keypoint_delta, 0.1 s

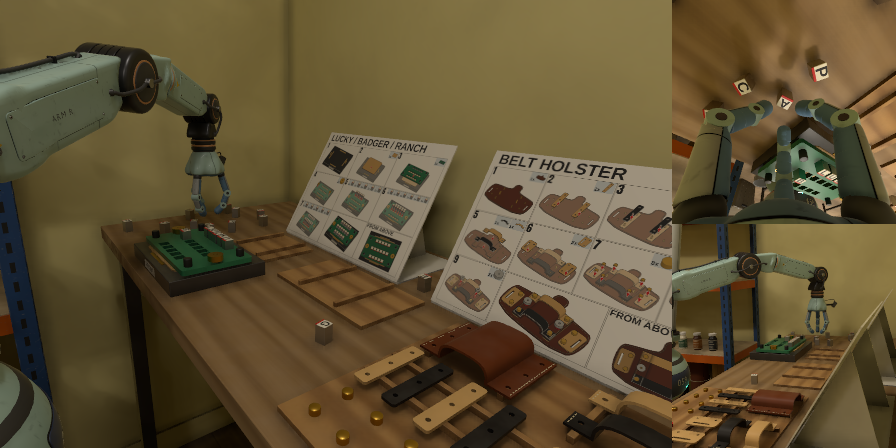R -326 268 1058, 1 100 -1, 74 -2 -67, 30, tips 0 -24 147, 20 12 147, -20 11 147. Base. Camera 337, 1 27 96, 100 -3 0

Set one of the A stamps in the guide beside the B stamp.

R500505500503500497497500503i500500500m500500500 B500500500
